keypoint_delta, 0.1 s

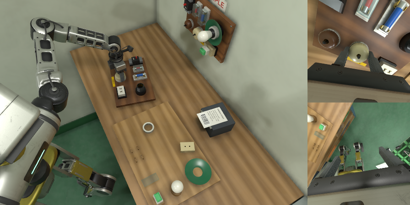R -152 602 -12, 0 100 0, -22 0 -98, 110. L -187 891 795, 0 100 0, 47 0 -89, 52. Base. Camera 933, -1 82 57, 100 1 0

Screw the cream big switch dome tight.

R500500500 L499500500468500496532500504 B500500500
